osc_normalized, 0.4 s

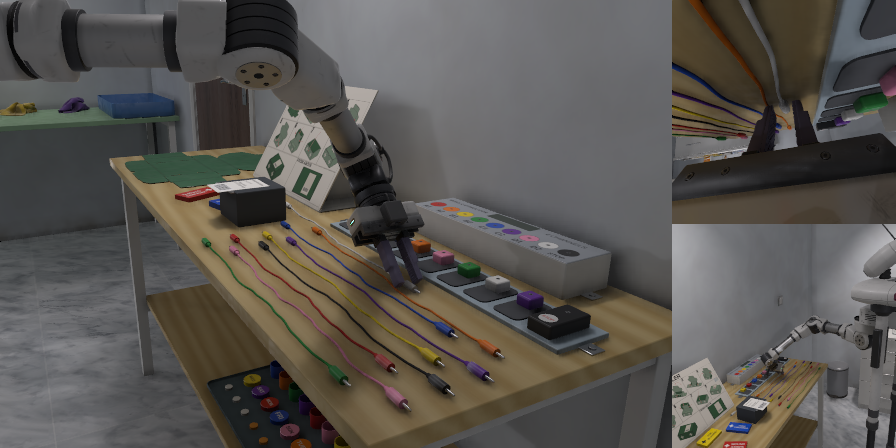R 821 36 19, 17 -69 -71, 97 25 -1, 22. Base. Camera 536 -773 368, 20 93 -30, 98 -21 0

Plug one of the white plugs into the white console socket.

[0.006, -0.013, -0.032, 0.000, 0.000, 0.000, 0.59, 0.000, 0.000, 0.000]
